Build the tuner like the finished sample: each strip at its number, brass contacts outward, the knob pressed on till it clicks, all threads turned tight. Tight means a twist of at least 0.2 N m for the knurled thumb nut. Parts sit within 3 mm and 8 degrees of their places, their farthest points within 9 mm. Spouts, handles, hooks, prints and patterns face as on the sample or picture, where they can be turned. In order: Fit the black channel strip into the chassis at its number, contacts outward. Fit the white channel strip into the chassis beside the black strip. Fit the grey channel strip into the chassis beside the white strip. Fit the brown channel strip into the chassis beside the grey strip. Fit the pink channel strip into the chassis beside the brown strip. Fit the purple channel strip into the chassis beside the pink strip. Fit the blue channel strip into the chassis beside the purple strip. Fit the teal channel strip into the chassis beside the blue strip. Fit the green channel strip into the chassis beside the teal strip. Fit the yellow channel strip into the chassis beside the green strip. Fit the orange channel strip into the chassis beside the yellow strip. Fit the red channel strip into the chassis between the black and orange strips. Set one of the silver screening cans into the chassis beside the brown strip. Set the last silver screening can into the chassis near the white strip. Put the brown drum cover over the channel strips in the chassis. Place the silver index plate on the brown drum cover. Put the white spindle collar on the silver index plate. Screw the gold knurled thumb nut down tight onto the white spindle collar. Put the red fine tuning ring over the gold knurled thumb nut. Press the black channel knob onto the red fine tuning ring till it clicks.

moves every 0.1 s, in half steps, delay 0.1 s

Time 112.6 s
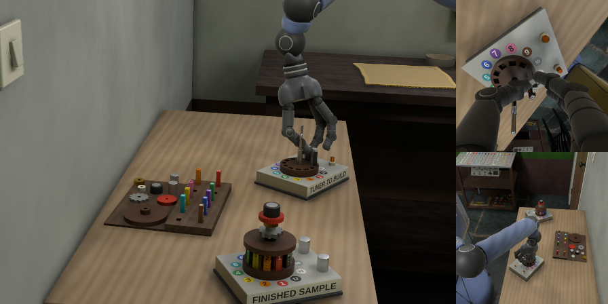C520 R553658700523595481594483529015t500488677i515511679m485539678e601540796

Rt500495500
Ri500503500
R502498500i500503500
Rt500499500i500504500
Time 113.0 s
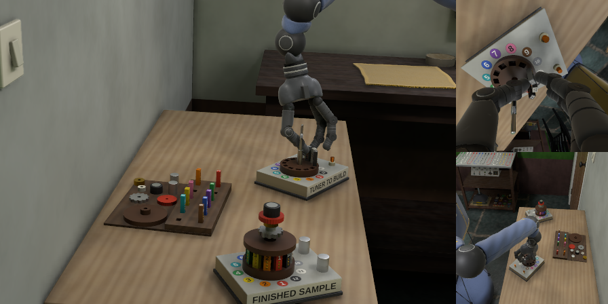C520 R553658700523595481594483529020t500484677i515514679m485539678e601539796

Rt500501500i500504500
Rt500502500i500504500
Rt500502500i500503500
hold
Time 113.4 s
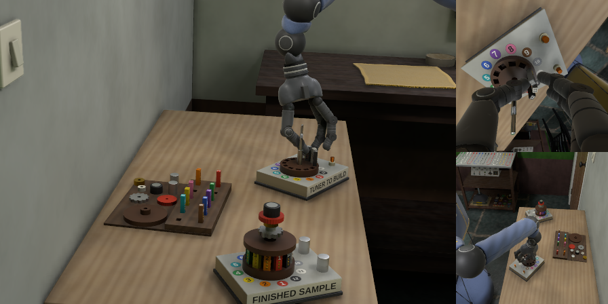C520 R553658700523595481594483529022t500485677i515519679m485539678e601540796

hold
hold
R502486498
R500472500
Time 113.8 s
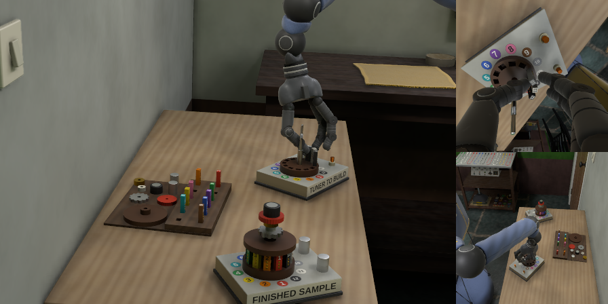C520 R553658700523595481594483529022t500485677i515520679m485539678e601540796

R492452508
R480438518
R462436522
R444444521e496468478
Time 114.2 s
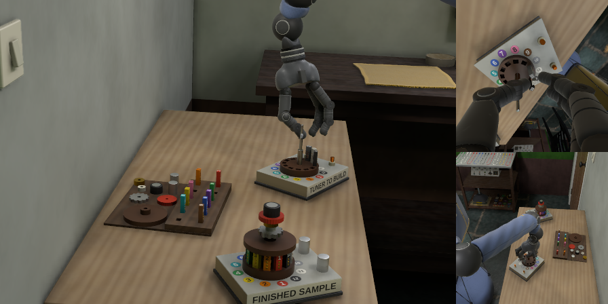C520 R550648703523595481594483529022t500485677i515520679m485539678e604536797

R430456505
R424468481502500500500
R419482453502508500500
R417490429502516500500
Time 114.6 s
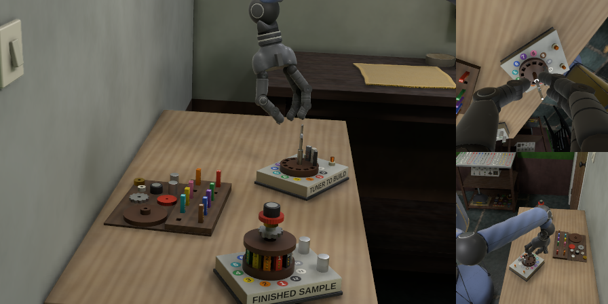C520 R534639703524595481594482528022t500485677i515520679m485539678e599530789

R423498413502526502500e439512433
R431504403500536502500e443522441
R439510397500540502500e447534449
R443514395500542500500e447540447
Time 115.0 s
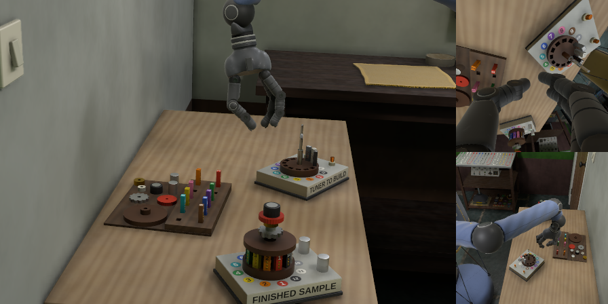C520 R517640684520595477598482507022t500485677i515520679m485539678e586531775

R447514391498542500500e449540445
R449514389498540502500
R453518389498540502500
R455520389500542502500
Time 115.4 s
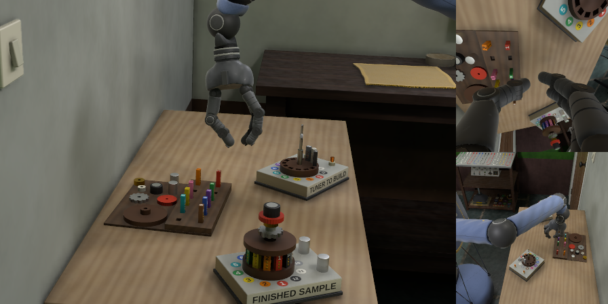C520 R504644661513595473596481478022t500485677i515520679m485539678e574538761

R457522389500542502500
R457524387498540502500e459542428
R457532393498538502500e461542424
R459536402498532502500e465544426
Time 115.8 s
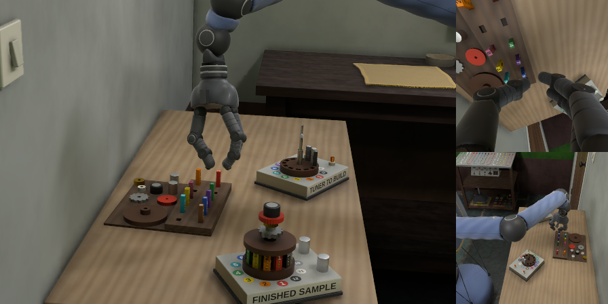C520 R494648640505595470586481454022t500485677i515520679m485539678e564547746

R467540424498520502500
R477542448498510502500
R488534474
R498526490
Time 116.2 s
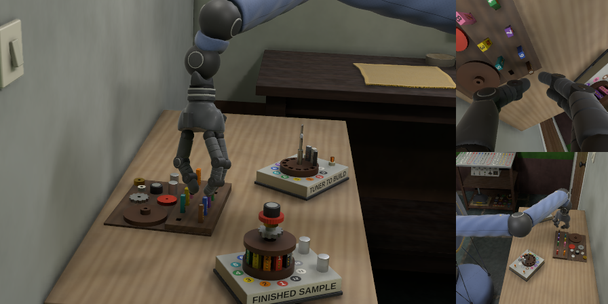C520 R486658623501595469578480440022t500485677i515520679m485539678e558554732

R502510496
R502502498
hold
hold
R504506498
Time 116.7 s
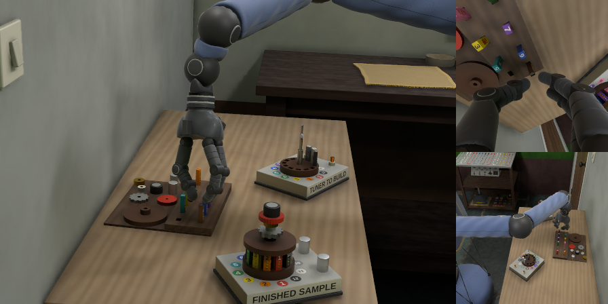C520 R486661622500595469578481440022t500485677i515520679m485539678e557557731

R504514498
R506522498
R506524498
R506518498
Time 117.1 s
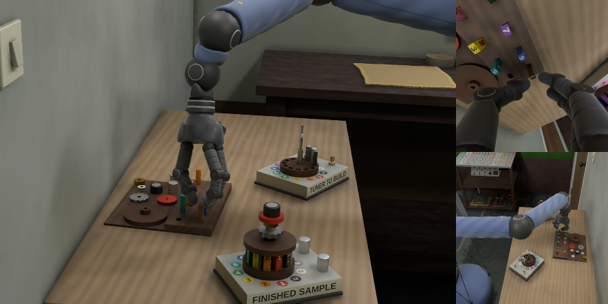C520 R486664622500595469578481440022t500485677i515520679m485539678e557559731

R504512498502502502500
hold
R502500498500500500500
hold
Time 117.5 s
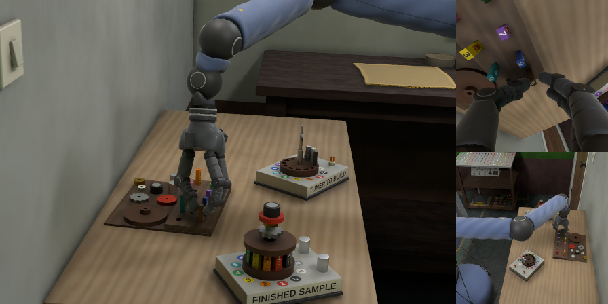C520 R487668622499595470578482440022t500485677i515520679m485539678e557561731

hold
Rt500503500i500497501
hold
Ri500496500
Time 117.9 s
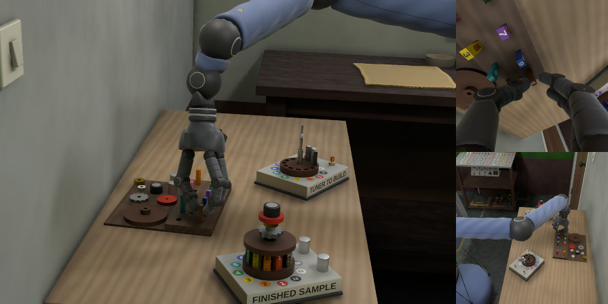C520 R486668622499595469578481440021t500486677i515520679m485539678e557561731

Ri500495499
Ri500494499
Ri500495499
Rt500500499i500495499
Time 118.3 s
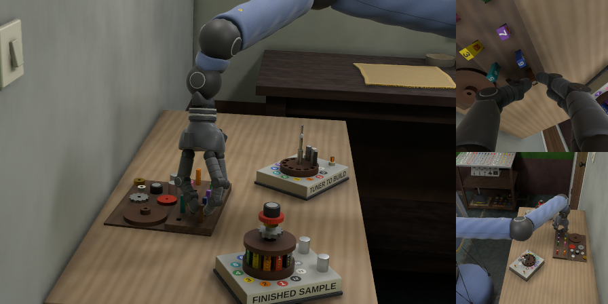C520 R486668622499595469578481440016t500488677i515515679m485539678e557561731

Ri500494499
Rt500500498
Rt500501498i500494498
Rt500503498i500494497
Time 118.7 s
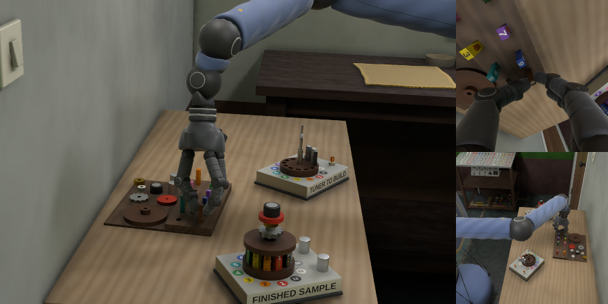C520 R486668622499595469578481440016t500487677i515512679m485539678e557561731

Rt500505499
R502496498
R502486498
R502474500
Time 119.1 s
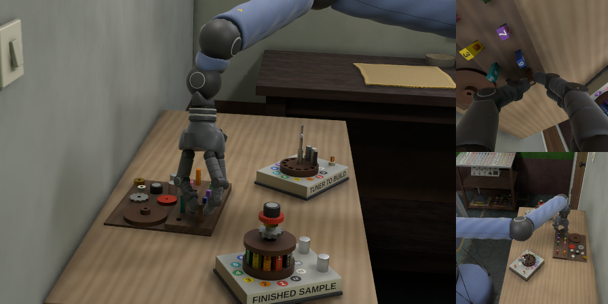C520 R486668622499595469578481440016t500487676i515511678m485539678e557561731

R502452502t500501500i500499500e504472496
R506432504500498500500
R516422516500492500500t500502501i500498500
R526426534502484500500t500503500i500496499
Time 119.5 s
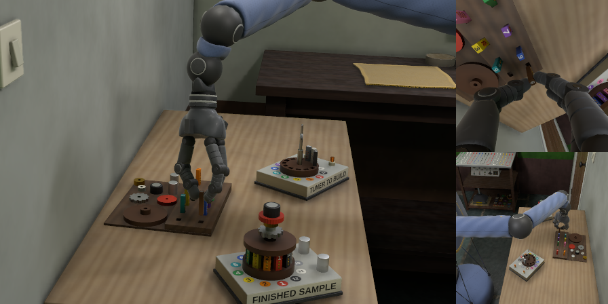C520 R487658623499595469578481440016t500487677i515512679m485539678e558555733

R539434558502470500500t500504499i500495498
R547442575500458500500t500504498i500493497
R555454587500452500500e535452558
R559464593500448500500e537450554
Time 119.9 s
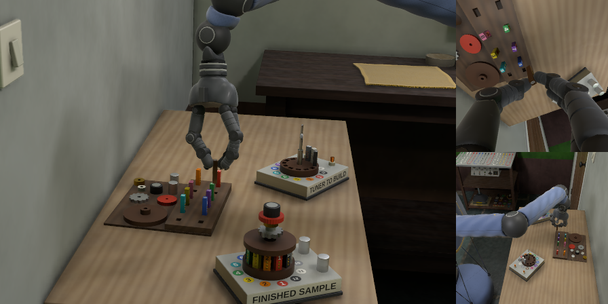C520 R495644635505595470589482457015t500488677i515512679m485539678e564544743

R559472595502446498500
R559478595502446498500
R561482595500448498500
R561486597500448500500
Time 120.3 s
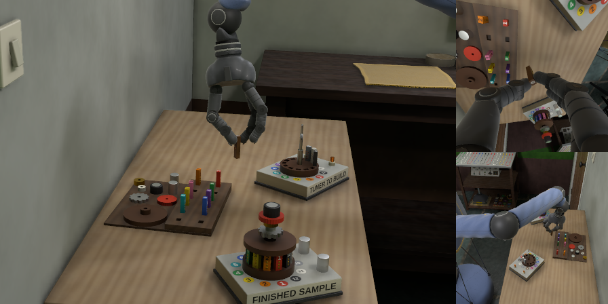C520 R508638656515595474598483495015t500488677i515512679m485539678e573534755

R561490597502446500500e538458534
R563494597502446498500e538456528
R565500593502448498500e538462528
R567504593502448500500
